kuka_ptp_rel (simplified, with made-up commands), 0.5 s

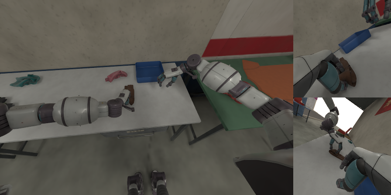R joints 60 51 -50 92 108 -63 -64, 667 -198 921, 2 25 -97, 10 96 25, 37, tips 22 29 153, 30 86 155, 6 87 154. L joints 78 48 -103 120 -5 -65 96, 620 98 830, 32 -5 -95, -94 13 -32, 34, tips 21 -30 153, 29 -84 155, 6 -84 155. Torso joints 522. Base. Head -6 54. Camera 156 -7 1486, 58 -6 -81, -10 -100 0

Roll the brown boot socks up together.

R: GRIP(37.0)
L: PTP_REL {A1 -0.93, A2 -0.08, A3 0.19, A4 -0.34, A5 -2.95, A6 -0.16, A7 0.99}
L: GRIP(16.2)
L: SET_thumb({thumb_x 0.0, thumb_y -5.4, thumb_z 0.0})
L: SET_index({index_x 0.0, index_y 8.5, index_z -0.2})
L: SET_middle({middle_x 0.0, middle_y 8.6, middle_z -0.2})
